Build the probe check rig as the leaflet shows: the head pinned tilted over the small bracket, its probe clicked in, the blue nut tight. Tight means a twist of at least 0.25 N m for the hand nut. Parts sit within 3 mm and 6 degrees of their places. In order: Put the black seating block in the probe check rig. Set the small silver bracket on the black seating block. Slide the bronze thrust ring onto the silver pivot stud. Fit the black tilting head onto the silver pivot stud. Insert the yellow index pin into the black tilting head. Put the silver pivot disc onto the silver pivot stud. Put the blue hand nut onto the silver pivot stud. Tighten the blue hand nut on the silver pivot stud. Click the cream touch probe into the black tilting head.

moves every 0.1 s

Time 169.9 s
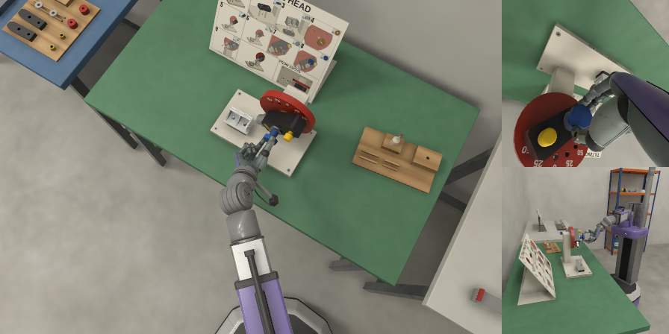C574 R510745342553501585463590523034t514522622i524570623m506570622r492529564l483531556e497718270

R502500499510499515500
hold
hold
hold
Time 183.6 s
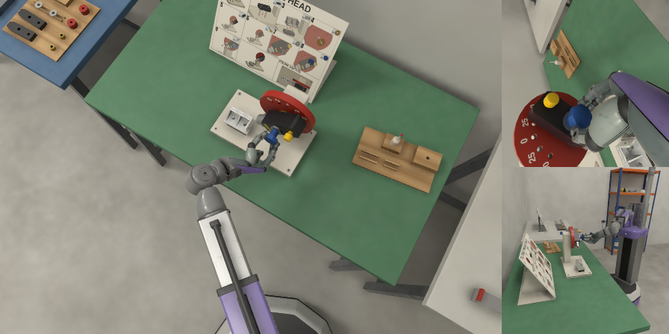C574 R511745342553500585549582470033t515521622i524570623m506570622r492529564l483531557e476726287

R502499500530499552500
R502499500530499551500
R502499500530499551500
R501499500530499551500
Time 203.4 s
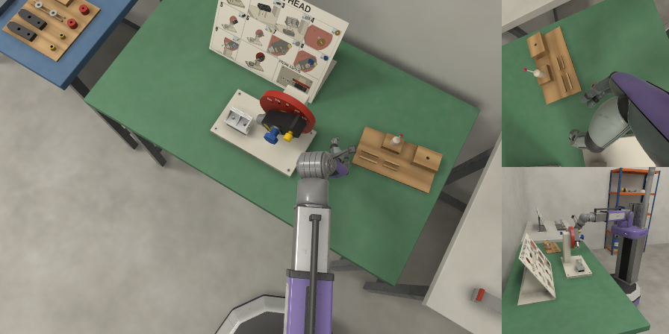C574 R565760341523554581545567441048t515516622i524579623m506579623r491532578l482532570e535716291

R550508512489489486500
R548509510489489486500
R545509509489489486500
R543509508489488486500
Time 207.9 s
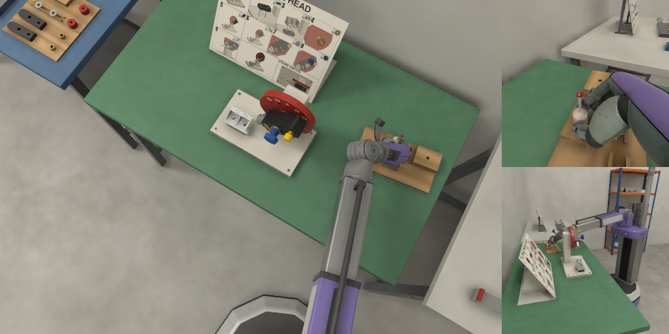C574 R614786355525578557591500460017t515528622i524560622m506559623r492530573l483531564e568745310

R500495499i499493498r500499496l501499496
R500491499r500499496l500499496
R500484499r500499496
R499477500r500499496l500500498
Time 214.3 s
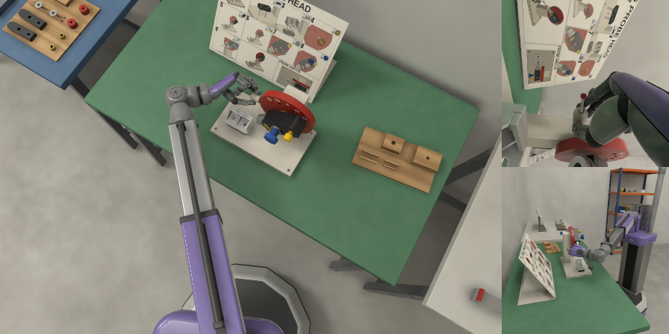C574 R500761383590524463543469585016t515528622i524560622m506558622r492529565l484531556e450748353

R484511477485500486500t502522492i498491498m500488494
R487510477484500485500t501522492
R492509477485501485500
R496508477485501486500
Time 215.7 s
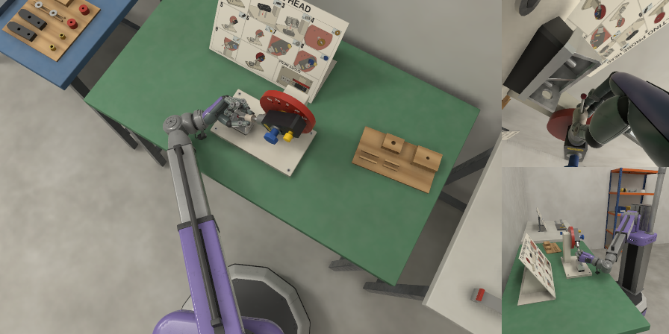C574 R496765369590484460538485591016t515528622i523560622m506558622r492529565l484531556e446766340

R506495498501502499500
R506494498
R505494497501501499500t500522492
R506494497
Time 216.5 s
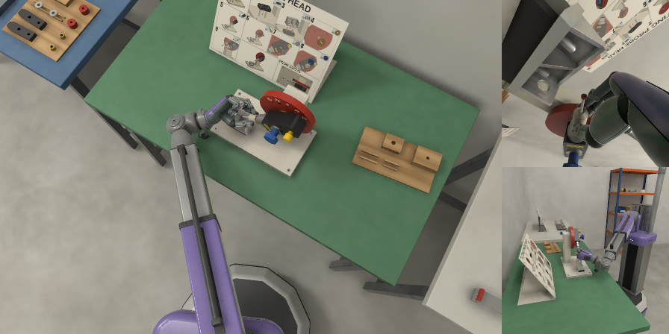C574 R499762368589484458539483591016t515528622i523560622m506558622r492529565l484531556e449764340

R507494496
R507494496
R506494496
R507494495
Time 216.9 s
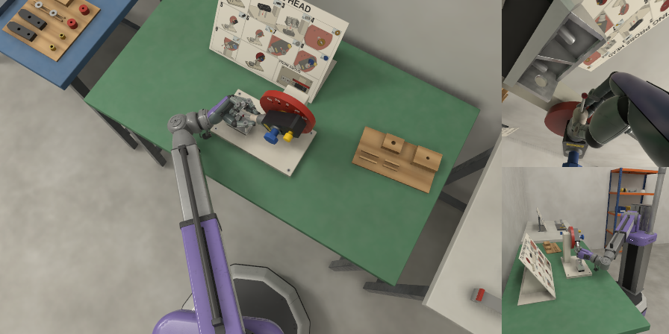C574 R500761367589484458539483591016t516528622i523560622m506557622r492529565l484531556e450762339

R508493494
R508493494t498522492m499489495
hold
hold
R502499499
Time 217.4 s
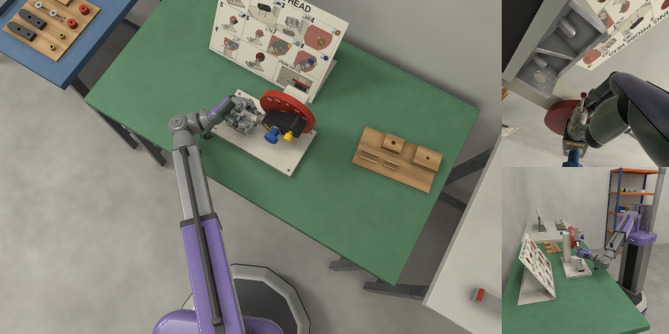C574 R501760367590484459539484591015t516528622i523560622m505557622r492529565l484531556e451761338

R498502501
R498503501
hold
hold
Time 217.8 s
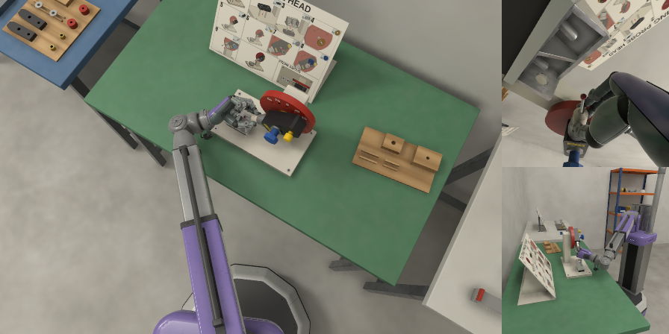C574 R501760367589484458539483590016t515528622i523560622m505557622r492529565l484531556e451763339

hold
R500500499t499511497i500496499m500494498r500500499
R500499498t501500500i500499500m500499500r500500499l501500500
Rt500499500i500501500m500501500r499500500l499500500
R500500497r499500500l500500501
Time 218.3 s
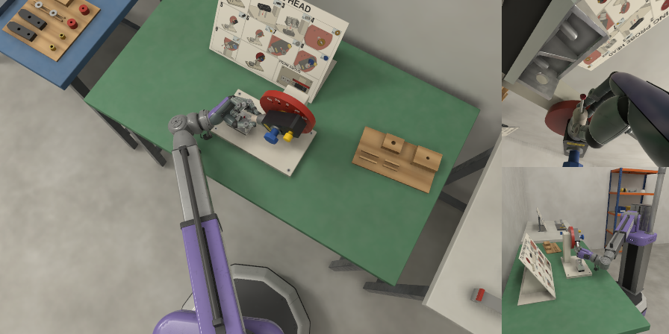C574 R501760367589484458539483591019t515526622i524561623m505559623r492529565l483531556e451763339

R500500497t500499499i499500500m500501499r500500499l500500501
R499499497t500499500i500501500r501500500l501500500
R493498500t500495500i500504500m500504499l501500501
R486497504t500494500i500513500m500512499r500500503l500499505
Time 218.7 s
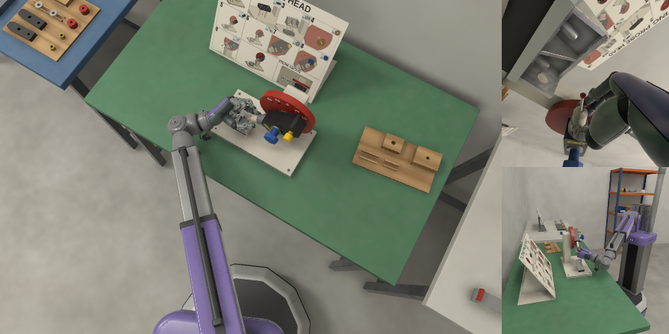C574 R500761366589484458539483591024t515524622i524565623m505562622r493529565l483531556e450763338

R478496508i500515499m501513500r499502506l499500509
R473495510t500499500i500507499m501508501r499502508l499500507
R467494512t500501500i500499500m501502501r499501506
R465494513r500500505l500502506
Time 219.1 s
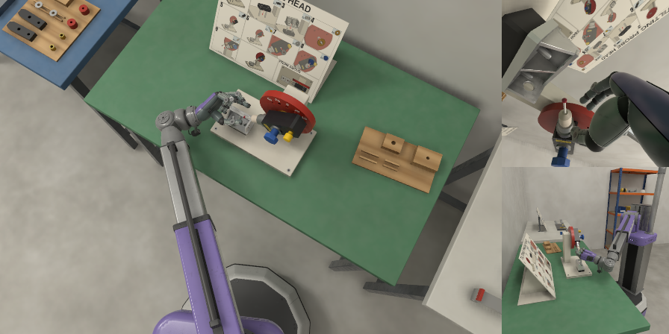C574 R491760370589484458539483591040t515520622i523577623m506574623r492530573l482530564e441762343

R476495509t500501500r500501504l500502506
R490497504
hold
hold
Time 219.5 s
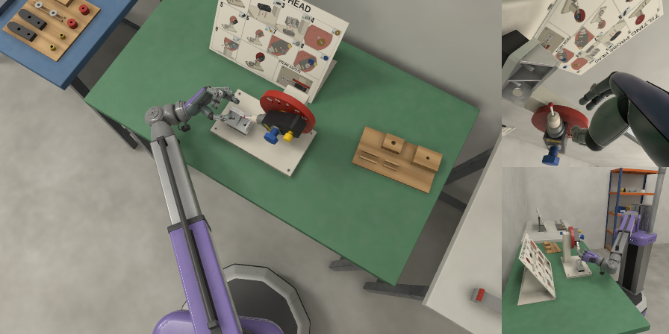C574 R483758373589484458539483590037t515522622i523574623m506573623r492531578l482532570e435761346

R493493503t500499500i500501500m500502500
R484487509t500495500i500505500m500505500
R475480514t500492500i500508500m500508500
R471476517t500490500i500510500m500510500
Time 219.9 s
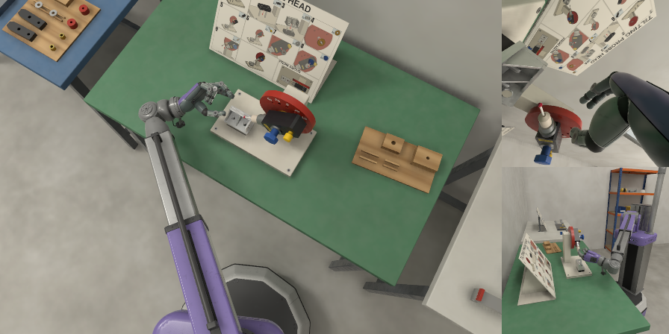C574 R478754376589484458539483590046t515517622i523578623m506578623r492531578l482532570e430758349

R470474518t500489500i500511500m500510500
R472476516t500489500i500511499m500511500
R482483510t500489500i500510498m500511500
Rt500489500i500510498m500511500
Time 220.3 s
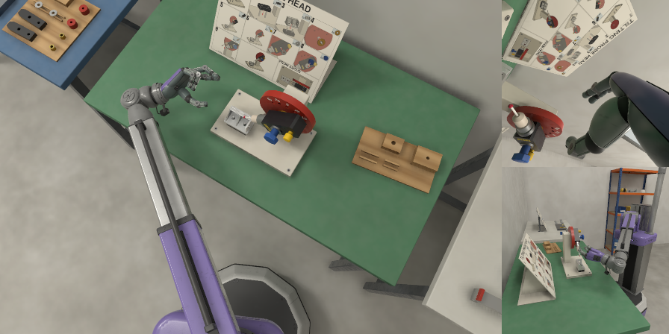C574 R467746383589484458539483590074t515504622i523592622m506592623r492531578l482532570e421751355

Rt500489500i500510498m500511500
Rt500490500i500508498m500509500
hold
hold
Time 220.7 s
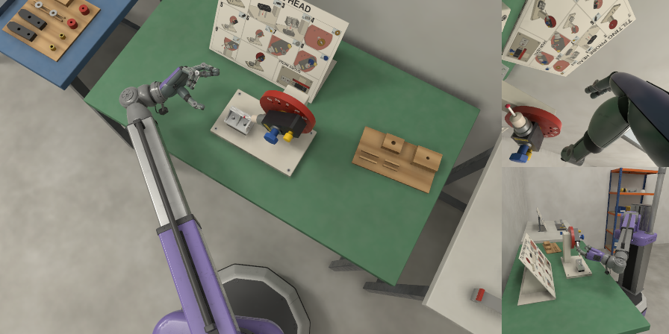C574 R467746383589484458539483591093t515492622i523602620m506604623r492531578l482532570e421750355

hold
Ri500501500
hold
hold
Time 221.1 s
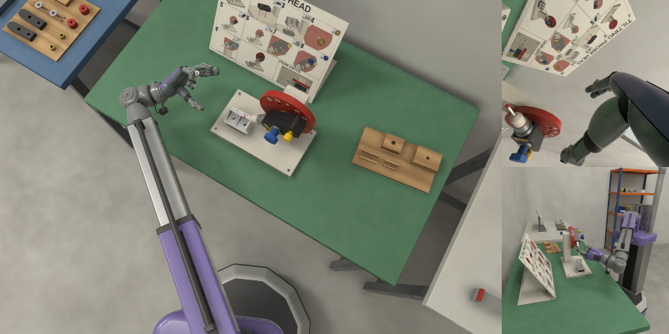C574 R467746383589484458539483591093t515490622i524603619m506605623r492531578l482532570e421750355

hold
hold
hold
hold
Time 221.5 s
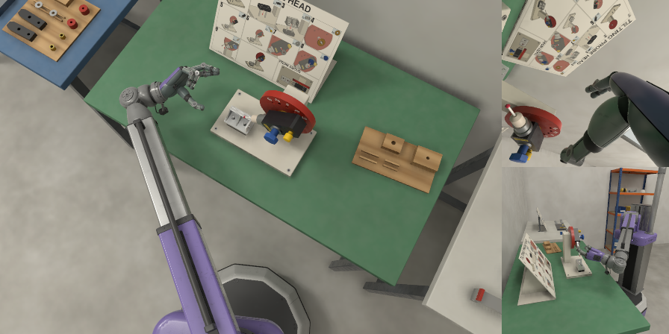C574 R467746383589484458539483591093t515490622i524604619m506605623r492531578l482532570e421750355

done
